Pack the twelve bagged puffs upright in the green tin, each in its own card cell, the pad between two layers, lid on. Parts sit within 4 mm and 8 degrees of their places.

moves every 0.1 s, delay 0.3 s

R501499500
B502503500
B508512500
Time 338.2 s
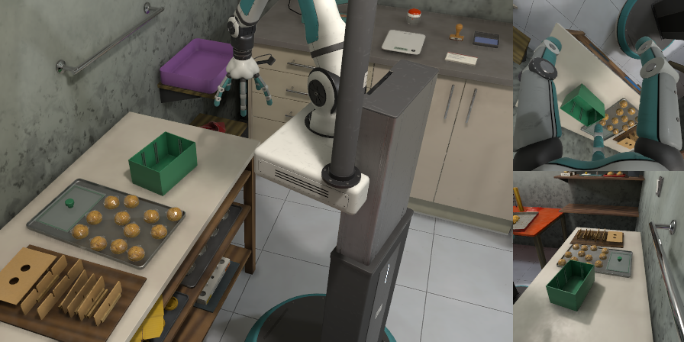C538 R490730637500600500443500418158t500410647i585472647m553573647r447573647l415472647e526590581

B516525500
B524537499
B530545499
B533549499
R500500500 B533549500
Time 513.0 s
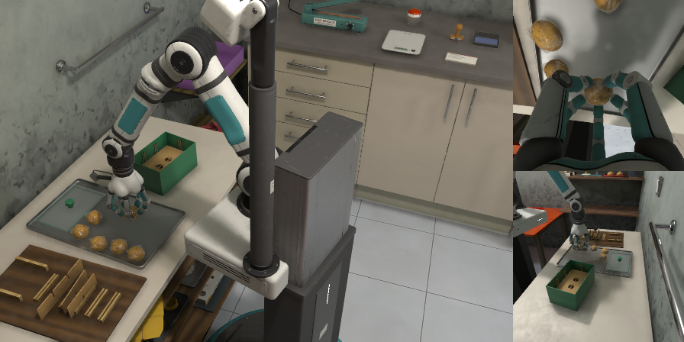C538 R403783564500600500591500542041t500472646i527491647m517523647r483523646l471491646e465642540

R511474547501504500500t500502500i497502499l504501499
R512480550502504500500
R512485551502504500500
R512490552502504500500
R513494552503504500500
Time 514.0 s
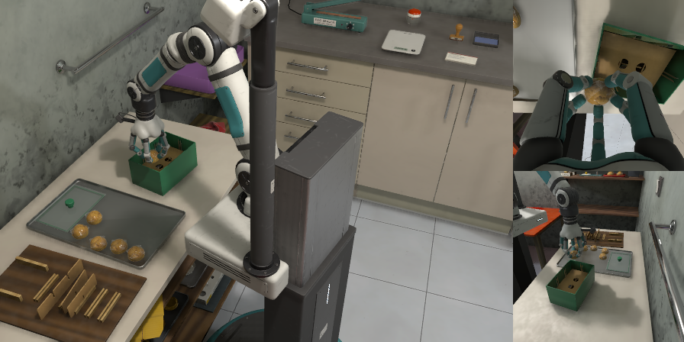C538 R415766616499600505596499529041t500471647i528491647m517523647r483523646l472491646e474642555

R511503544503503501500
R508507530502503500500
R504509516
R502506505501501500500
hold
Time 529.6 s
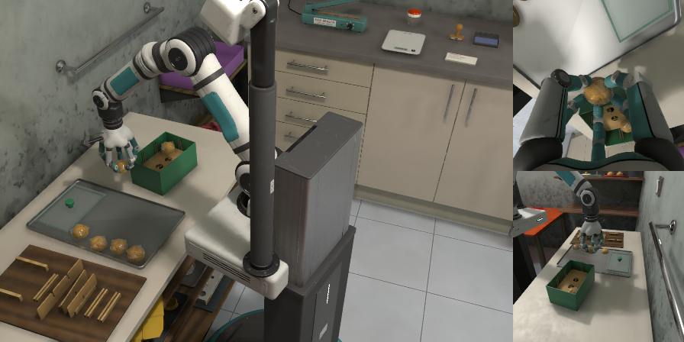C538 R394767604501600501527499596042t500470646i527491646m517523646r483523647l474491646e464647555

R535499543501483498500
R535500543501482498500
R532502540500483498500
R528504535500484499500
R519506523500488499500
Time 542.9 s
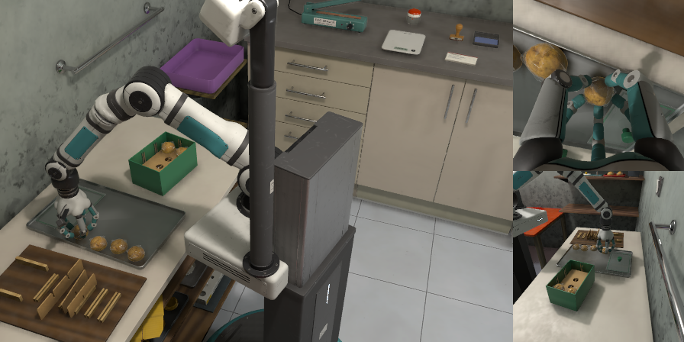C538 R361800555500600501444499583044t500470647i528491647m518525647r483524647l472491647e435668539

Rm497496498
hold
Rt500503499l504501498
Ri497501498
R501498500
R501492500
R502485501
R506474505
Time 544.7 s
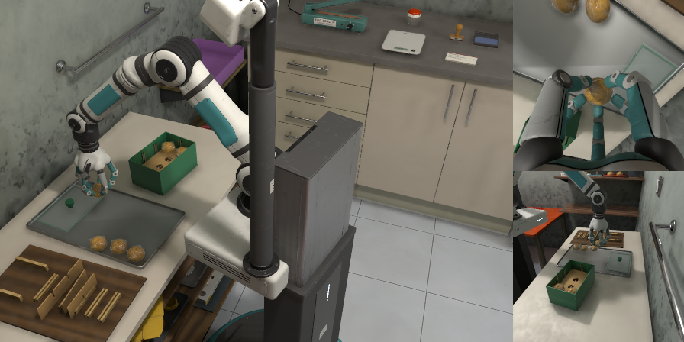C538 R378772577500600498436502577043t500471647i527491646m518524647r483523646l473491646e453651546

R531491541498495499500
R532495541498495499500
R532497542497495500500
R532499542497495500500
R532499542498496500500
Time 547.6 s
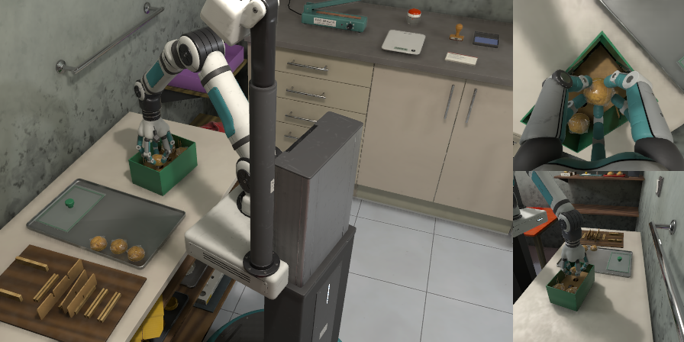C538 R415784625502599487422510561042t500471647i527491646m518524647r483523646l473491646e465657572

R501501499
hold
hold
Rt500502499m498497498r501498499l502501499
Rt500501500i499500500m499499500r500499500l501500500
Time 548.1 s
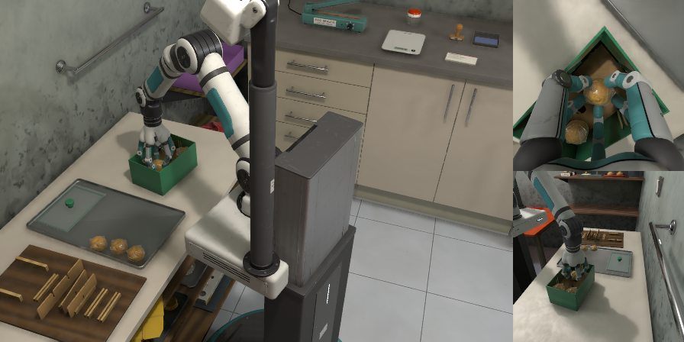C538 R415787624502599487422510561042t500471646i527491646m517524647r483523646l473491646e464658574

Rt500499500i501500500m500501500r500501500l499500500
Rm500501500r500501500
Rt500499500i501500500m501501500r500501500l499500500
Rt500499500i502499500m501501500r499501500l499499500
Rt500498500i502499500m501502500r499502500l498499500
Ri503499500m501501500r498502500l498499500
hold
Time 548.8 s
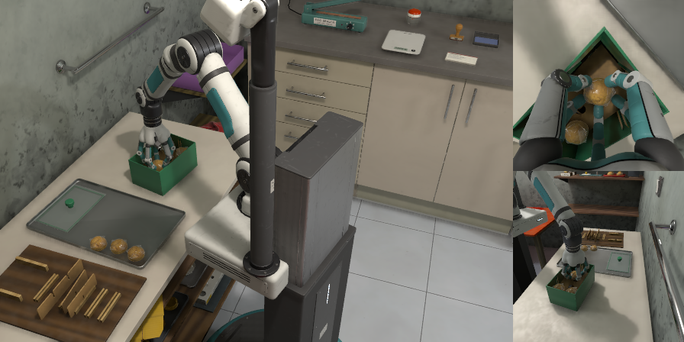C538 R415787624502599487422510561045t500470646i528491646m518526647r483524647l471491647e464658573

Rt500499500r499501500l499500500
Rl499500500
R501497500
R501495500
R500493500
R500494500
R501496500
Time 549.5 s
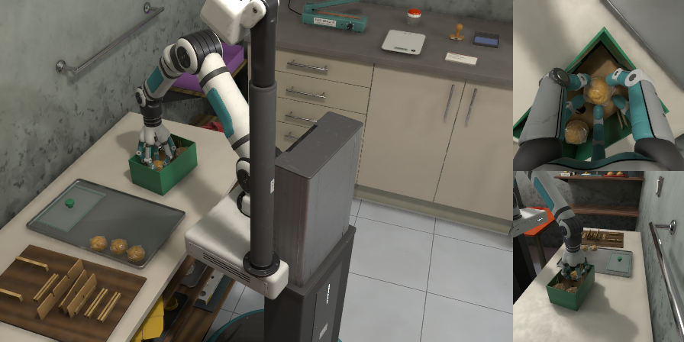C538 R415786624502599487422510561050t500467646i531490646m519527647r481526647l469490647e464658573

hold
hold
hold
Rt500503500i497501500m498496500r502497500l504501500
Rt500505500i496502500m497495500r503496500l505502500
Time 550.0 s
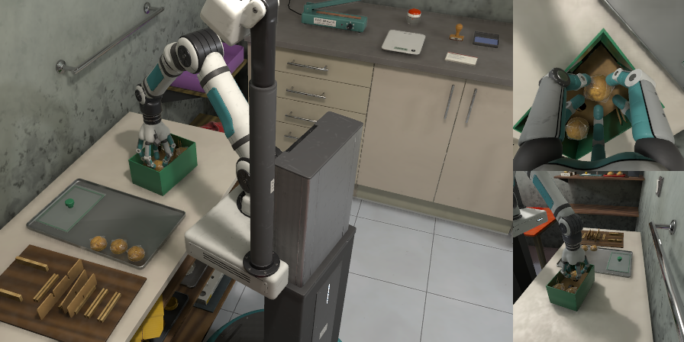C538 R415784625502599487422510561050t500467646i531490646m519527647r481526647l469490647e464657573

Ri496502500m497495500r503496500l505502500
Rt500505500i495502500m496495500r503496500l505502500
Rt500505500i495501500r503496500l505501500
Rt500502500i498501500m499499500r501498500l502500500
Rt500503499i495502498m496495498r504495498l506502498
Rt500501500i499500500m499499500r501499500l501501500
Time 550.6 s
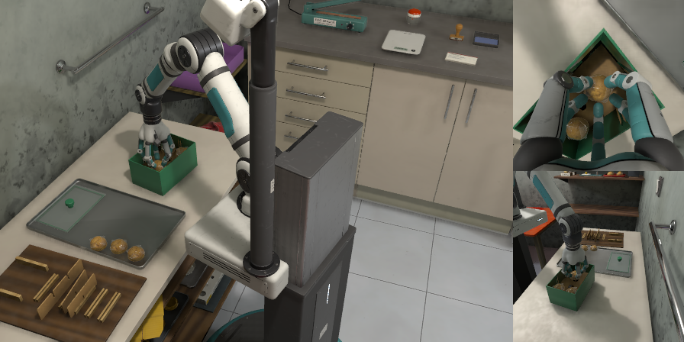C538 R415785625502599487422510561037t500474646i526492647m515521647r484522647l475492647e464657573

Rt500502500i497501499m498497499r502498499l503501499
Rt500502499i497501499m497496498r502497499l504501498
R501499499499500500500t500503499i496501499l505502498
R501499498497500500500m497496498
R501500497494500499500r502498499
R502500496490500498500i497501498
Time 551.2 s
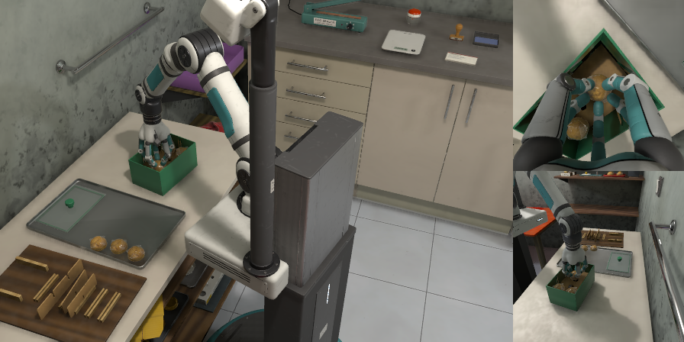C538 R415784624502599487422510561029t500477646i521493646m513518646r487517646l478493646e464657573

R502500495487500498500i499501499m498498499r501499499l503501499
R503501493485501498500t500499500m499499499l502501499
R503502492484500498500t500498501i503499502m501503501r498502501l498500501
R503502492485500498500t500498501r497503502l497500501
R502502494489500498500m501504501
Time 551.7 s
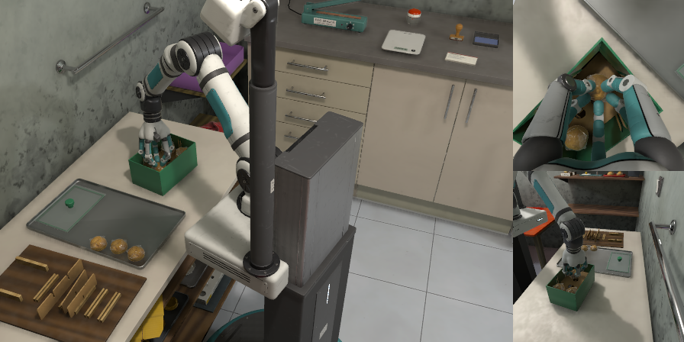C538 R415784622505595468422524559025t500479645i519494645m513516646r488517645l480493646e463663578

R501500497494500499500
Rm500501500
Rm500499500
Rm500499500
R501500499499500500500
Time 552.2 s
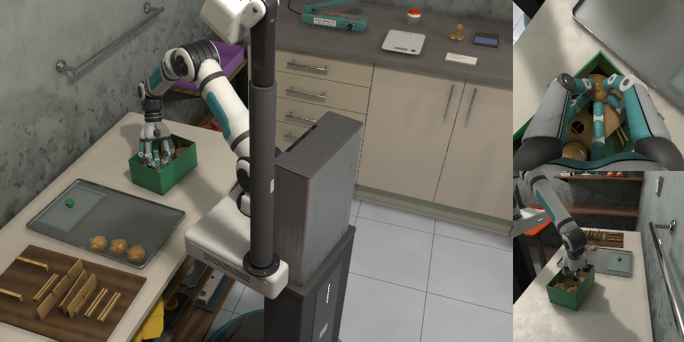C538 R416785619507588453423535554031t500477646i522493647m514520647r486519647l478493647e461669583

R502500497497500499500
R502500497497500499500
hold
hold
R501496500502500501500t500499500i501500500
R501491499505500501500t500495500i504499500m502503500r498503500l496499500
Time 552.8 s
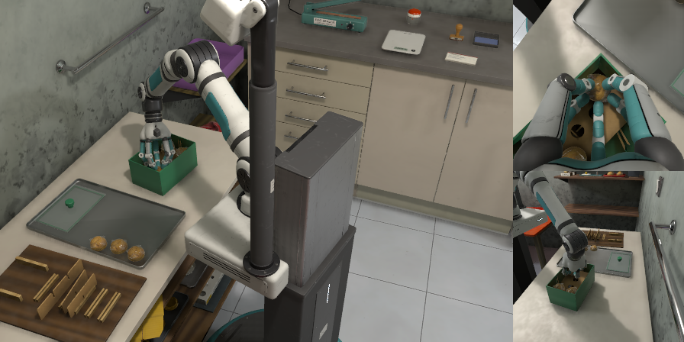C538 R416785618508586450423537552031t500477646i522493647m514519647r486519647l478493647e461670584

R500484498510500502500t500492500i507498500m505506500r496506500l493498500
R500479498514500502500t500490500i510497500m506509500r494508500l490497500
R501477499514500502500t500490500i510496500m506509500r494508500l490497500
R501479499511500502500r496506500
R500484498507500501500t500497500
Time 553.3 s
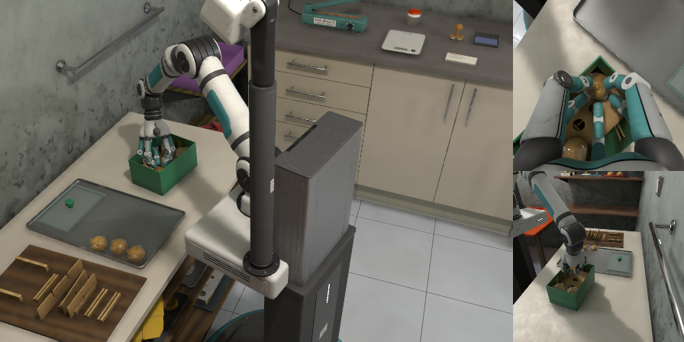C538 R416780618506592462423528557044t500469646i528491646m517524647r482524647l472491647e464661577

R499488496504500501500
R494491486504501501500i501500500
R489493473504501500500
R483495461505501500500
R480498454506501501500
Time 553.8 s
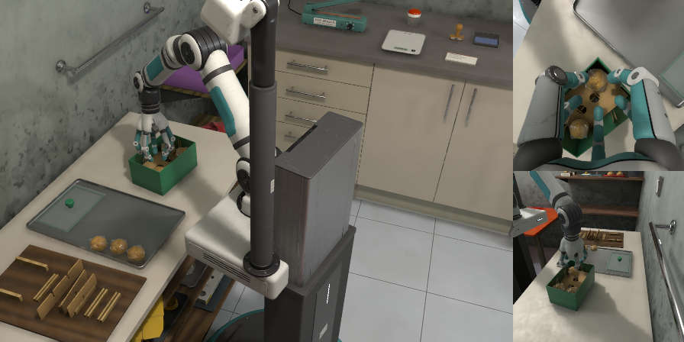C538 R415772617504597474422519560058t500463647i535488647m521530647r478530647l465489647e467654570

R478499451506501501500
R478499451506501501500
R478500451506501501500
R478501451506501502500
R478504452505501502500
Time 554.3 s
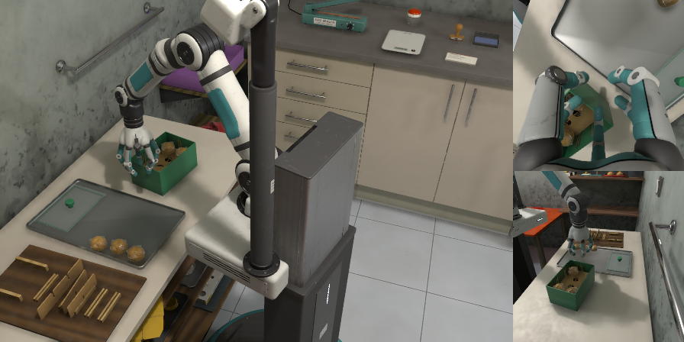C538 R403771592503599486424511564058t500463647i535488647m521530647r478530647l465489647e466645554

R479507452505501501500
R480512453504501501500
R480516454503501501500
R481521457502501501500
R481524459502501501500
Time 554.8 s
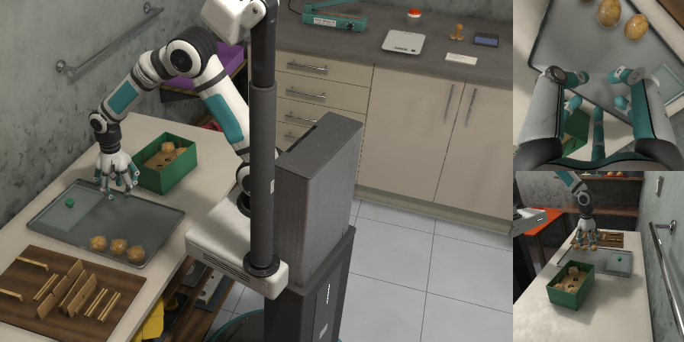C538 R391775567501600496425503566058t500463647i535488647m521530647r478530647l465489647e461644542

R483527462
R485526467501501501500
R490520476
R495512486
R499505494
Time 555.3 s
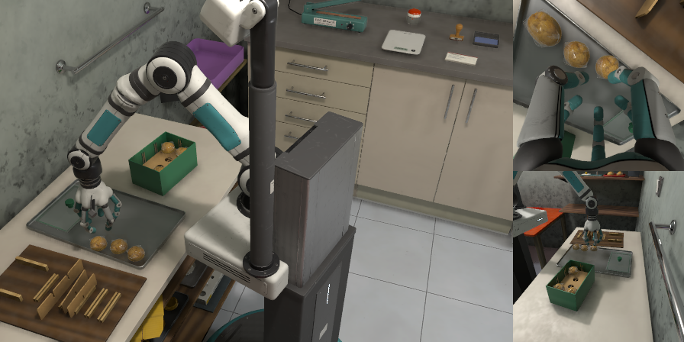C538 R380788546500600500426500567058t500463647i535488647m521530647r478530647l465489647e449651534

hold
hold
hold
hold
hold
hold
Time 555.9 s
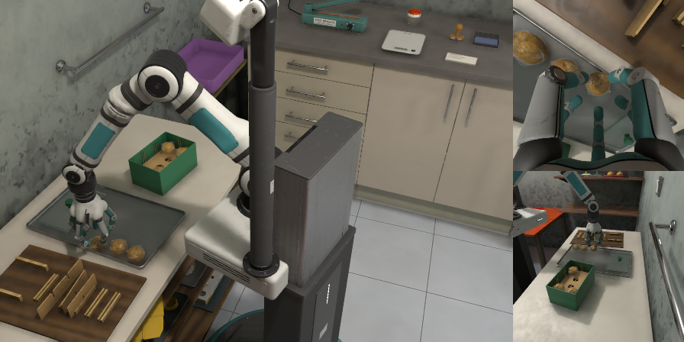C538 R378792542500600500426500567058t500463647i535488647m521530647r478530647l465489647e446653532

hold
R501499501
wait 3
R502502500t500503500i497501500m499497500r502498500l503501500
R502507501t500503500i496502499m498496499r503496499l505501499
R501512501t500501500i499500500m500499500r501499500l501500500
R501515501t500501500i499501500m499499500r501498500l502501500
R501513500r499500500l500500501
R501509500500500500500l501500500
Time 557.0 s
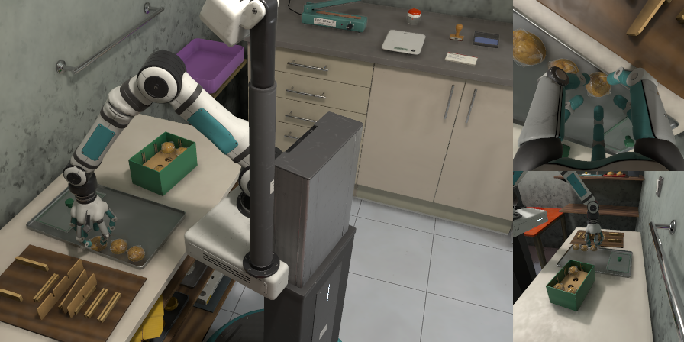C538 R378795542500600500426500567053t500465646i533489646m520527646r480528646l468489646e445655533

R502504500l500500499
Rl500500499
Rl499500500
hold
Rt500501500i499500500m499499500r501499500l500500501
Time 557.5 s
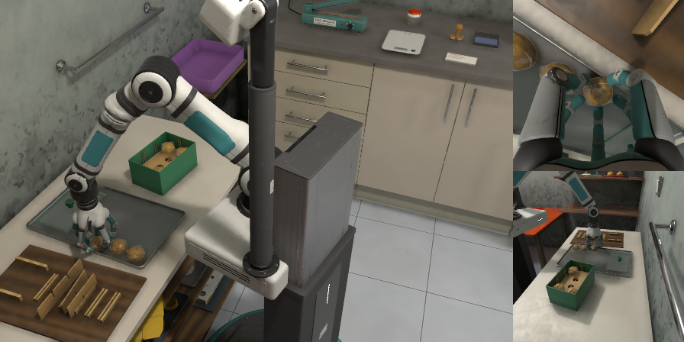C538 R378800542500600500426500567052t500466646i532490646m520527646r480527646l468490646e442658533

Rt500505500i496501500m497496500r503496500l504501500
hold
Rt500505500i496501500m497496500r503496500l505502500
Rt500505500i496501500m497496500r503496500l504502500
Rt500499500i496501500m500501500r501500500l505502500
Ri496501501m500501500r500501500l500500499
R501500500t500504498i498500499m498497498r503497498l503501498
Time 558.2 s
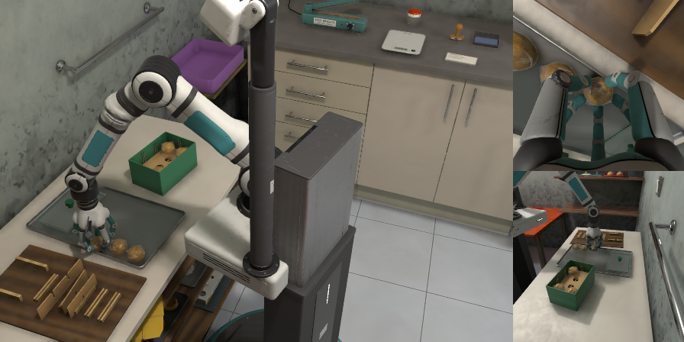C538 R378799542500600500426500567043t500471647i528491646m517524647r482524647l472491647e442657533

Rt500506499i496501498m496495498r504495498l505501498
Rt500505499i497501498
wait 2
R501493500
R502484502
R504472508
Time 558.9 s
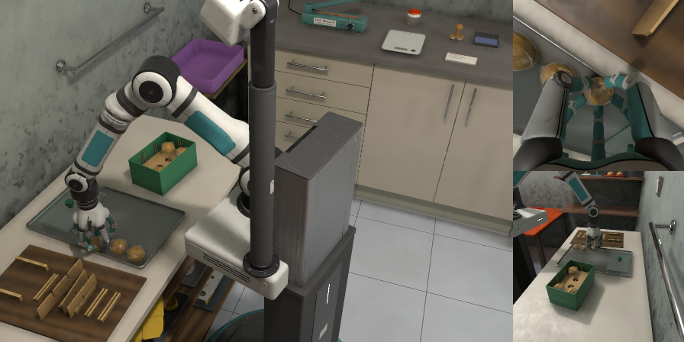C538 R378800542500600500426500567041t500472647i526492646m517523647r483524647l472491647e442658533

R507464516
R511462527500501500500
R515464536
R517468542500501500500
R518471543500501500500
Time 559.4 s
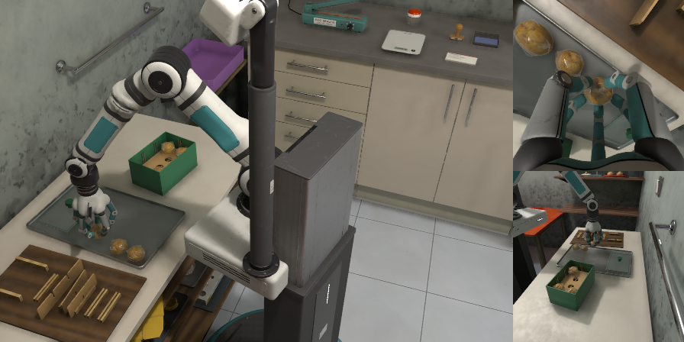C538 R380787547500600500426500568041t500472647i526492646m517523647r483523647l473491647e448652534

R519475545500501501500
R519478546500501501500
R520482548
R520485549501501501500
R521490550
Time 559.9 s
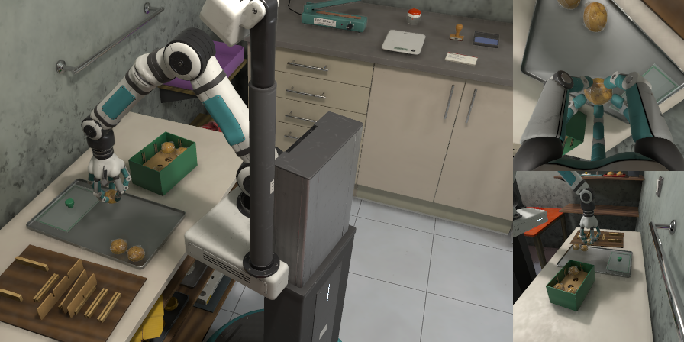C538 R391771572498600500428499569041t500472647i526492646m517523647r483523647l473491647e464643542

R521493550501501501500
R521497550501501501500
R521498550501502502500
R521499551
R521499550500501501500
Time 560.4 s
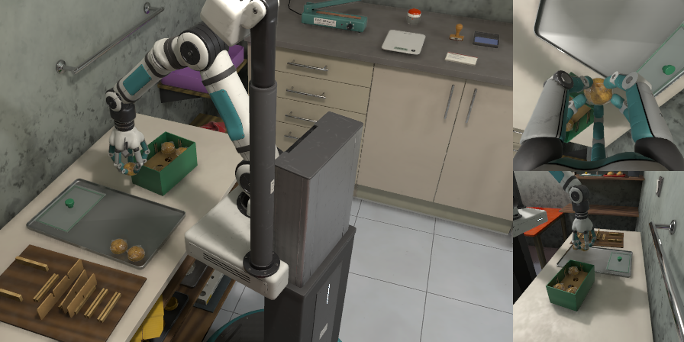C538 R402766598497600500429497570041t500472647i526492646m517523647r483523647l473491647e470642550

R519501548500501502500
R518503543
R513507529501501501500
R507509514
R502506505
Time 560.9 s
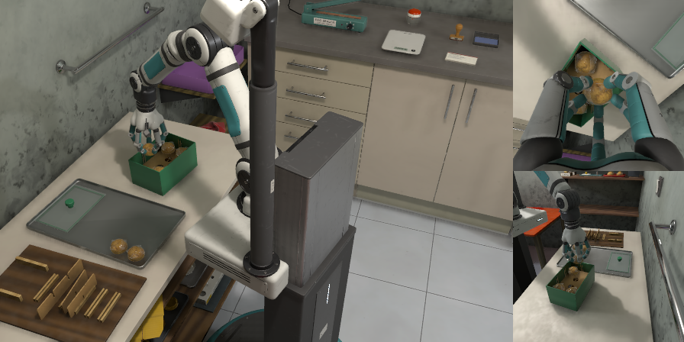C538 R411767622493600500430495572041t500472647i525492646m517523647r483523647l473491647e472645560

hold
R501499499t500504498i499500499l505502498
hold
hold
hold
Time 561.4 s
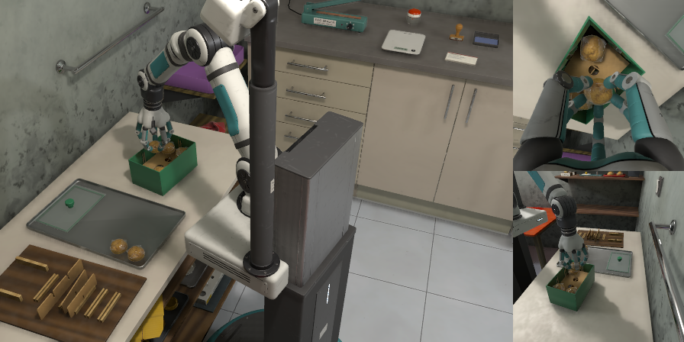C538 R414770628493600501431495572041t500472647i525492646m517523647r483523647l473491647e472648565

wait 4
R501504499
R501511499
R500520500500500501500
R500527500
R501529500
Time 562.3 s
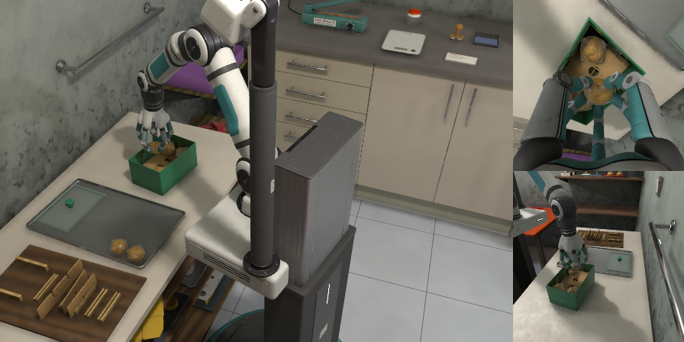C538 R414772628493600501431495572041t500472646i525492646m517523647r484523647l473492646e471648565

R501526500
R501518500
R501511499
R501504499
hold
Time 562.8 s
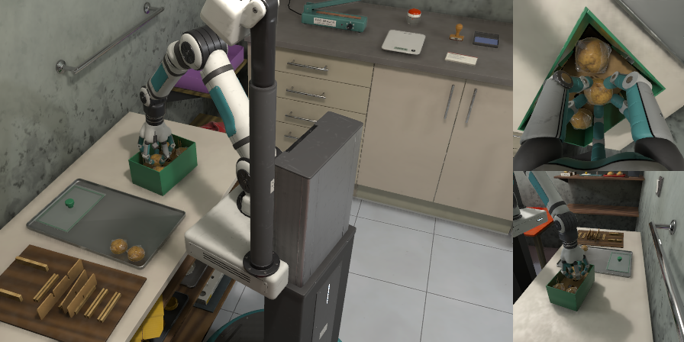C538 R413785628492600501431494572041t500472646i525492646m517523647r484523647l473492646e467653570

R501499500
hold
Rt500503499m497497499r501497499l504500499
Rt500501500m499499500r500499500l501500500
Rt500499500i501500500m500501500r500501500l499500500
Rr500501500
Rt500499500i502499500m501501500r500501500l499500500
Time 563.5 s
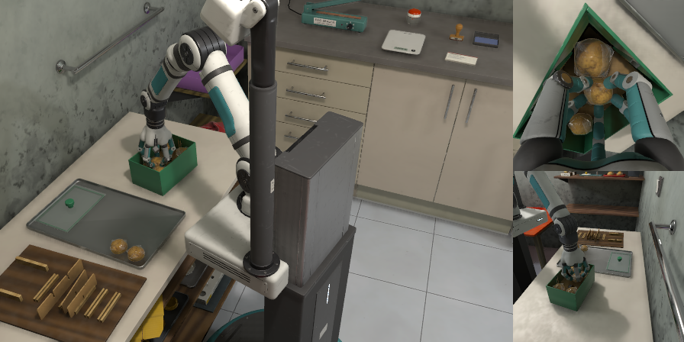C538 R413787628492600501431494572041t500472647i525492646m517523647r483523647l473491647e466654571

Rt500499500r499501500
Rt500497500i503499500m502502500r498502500l497499500
hold
hold
Ri502500501
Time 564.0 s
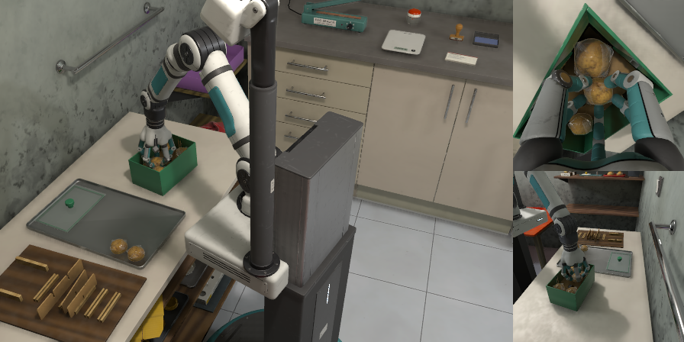C538 R413787628492600501431494572045t500470647i527491646m518524647r483525647l472491647e466654571

hold
R501497500i502499501l500499500
R501494500
R501493500m499500499
R501494500
R501496500
hold
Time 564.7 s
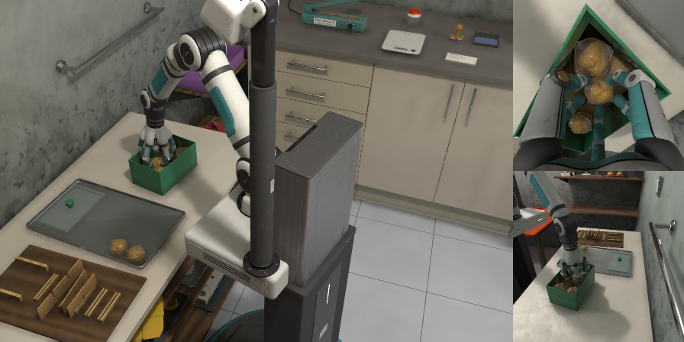C538 R414786628492600501431494572049t500468647i531490647m520526647r481527647l469490647e467654570

hold
Rt500502500i498501500m500499501r502497500l502501500
Rt500505500i495502500m498497501r503495500l505502500
Rt500505500r503495499
Rt500505500i495502500m496495500r504495500l505502500
Rt500505500i495502500m496495500r503496500l505502500
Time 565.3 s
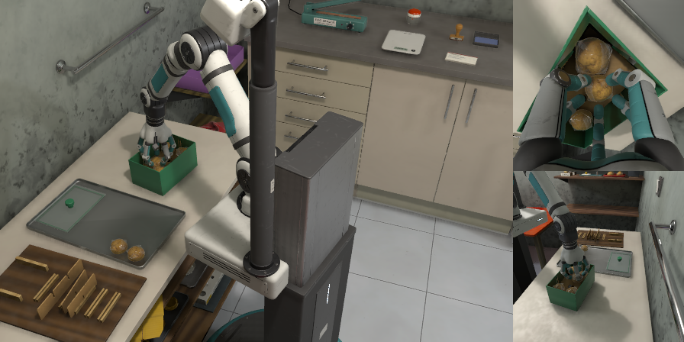C538 R414785628492600501431494572045t500470647i529490647m519525647r483524647l471490647e467653570

Rt500503499i496501498m497496498r503496498l504501498
Rt500504499i495502498m496495498r503495498l506502498
Ri495501498m497496498r503495498
Rt500504499r502497499
Rm499498499
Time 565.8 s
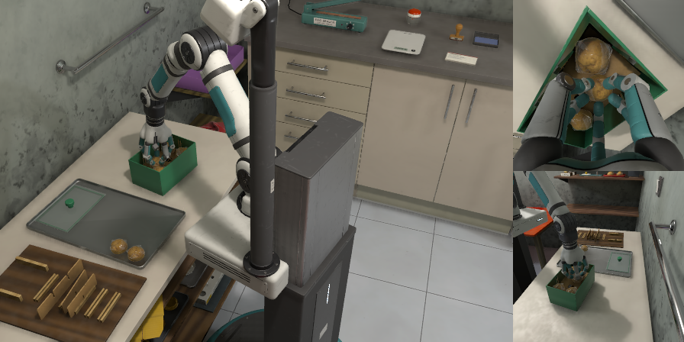C538 R414785628492600501431494572032t500476646i523493646m514520646r486519646l478493646e467653570

R500499499t500503499m498498499r502497499
R500499499499500501500
R499500499498500504500
R498500498497500507500t500501499i499501500m499499499r501499499
R497500497496500509500i500500501l500499500
R495501497494500512500t500499500m501501501
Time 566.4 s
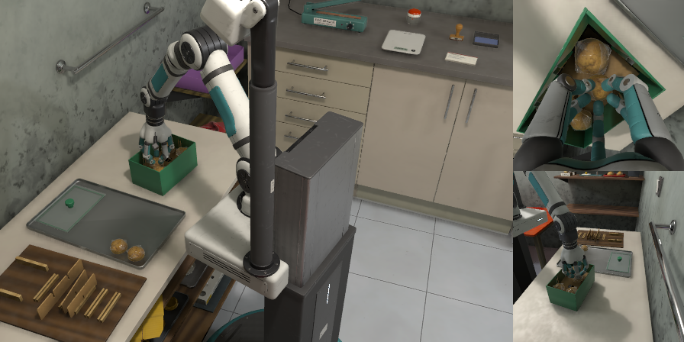C538 R413784628491600500431494572028t500478646i520493645m513518646r488517646l480494646e467653570

R494501496493500514500t500499500m501500500
R494501496493500514500t500501500i498501499m500499500r501499500l501501500
R493502496493500514500l502501499
R493502497494500514500
R494502497495500512500
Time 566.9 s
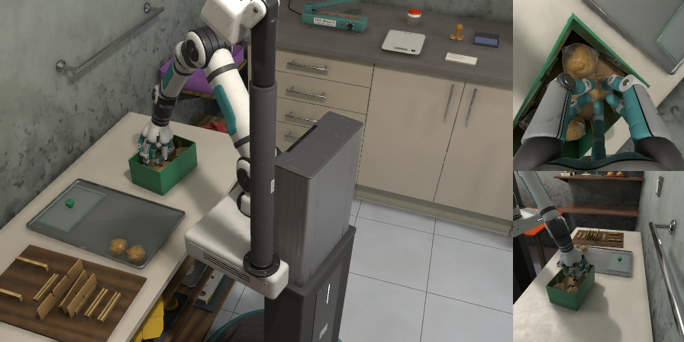C538 R410784626471595491433487573027t500478646i521493646m513517645r489516645l480493645e470653572

R496501497496500509500t500499500i501500500m500501500r499500500l499500500
R498500498497501506500i502499500m501501500r498501500l498500501
Ri501499500
Rt500501500m500499500r499500500l500500501
Rt500502500i498501500m499498500r501499500l502501500
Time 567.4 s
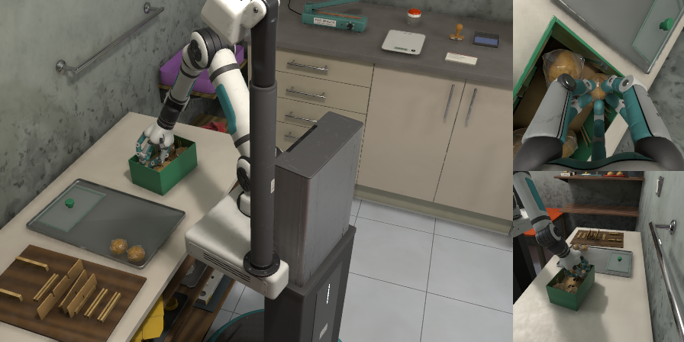C538 R406785625452586483437480575026t500478646i520494645m512517645r489516645l481494645e472656577

Rr501498499l503501499
hold
R500496499501500498500t500497500i503499500m502503500r498502500l497499500
R501491499502500496500t500489501i510497501m506509501r493509502l489496501
R501484498505500492500t500485501i515495501m509513501r490514502l484495501
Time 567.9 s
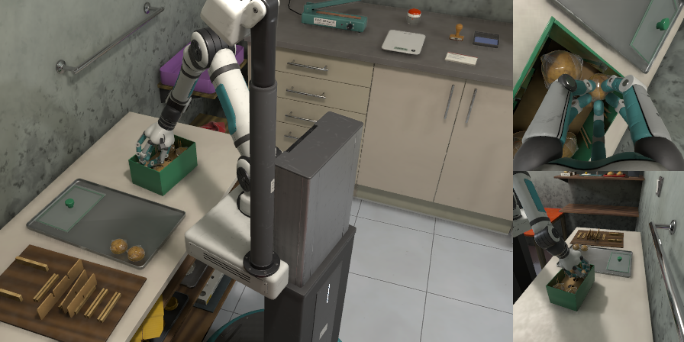C538 R406785625451586483437480575024t500480646i519494645m512516645r489516645l481494645e473656577

R501479498507500488500t500487500i513496501m508511501l487495501
R500477499507500488500t500493500l492497501
R500479499506501490500
R501484498504501493500
R500488495502501495500
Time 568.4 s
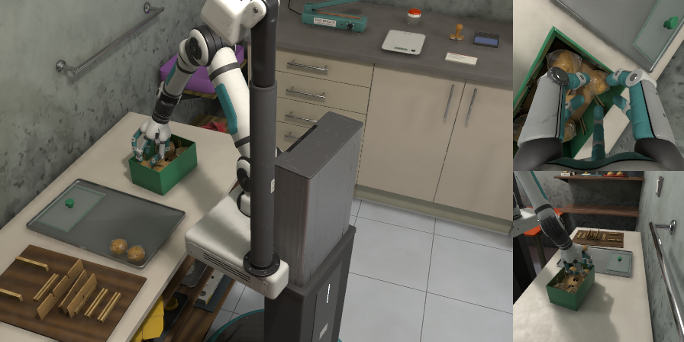C538 R406777624465593490435483574056t500464646i534489646m521528646r479529647l466489646e472650570

R499491484500501496500
R497493470500502495500
R495496457501503494500
R494498449501503494500
R494499446501503494500
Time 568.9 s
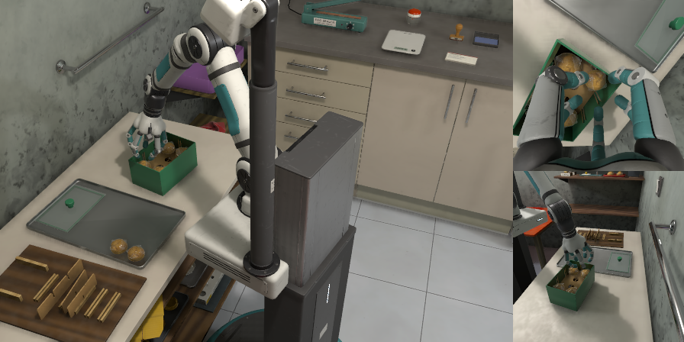C538 R405771618475597494435488575058t500463647i535489647m522530646r478530647l465488647e473646562

R494499446501503493500
R494500446500503493500
R494501447500503493500
R494504447501504494500
R495507447501504495500
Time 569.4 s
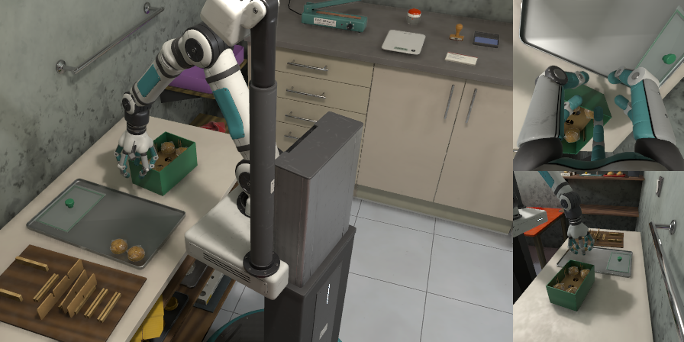C538 R402771592486599498438493578058t500463647i535489647m522530646r478530647l465488647e472641550

R495512448500503496500
R495516450500503496500
R495521452500504497500
R496524454500504498500
R497527458499503499500
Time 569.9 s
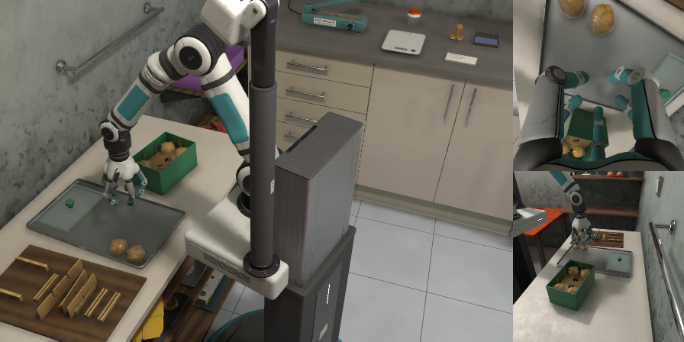C538 R398777561497600500443498582058t500463647i535489647m522530646r478530647l465488647e466641538

R497526464499503499500
R498520474
R499512484500501500500
R500505493
R501501498
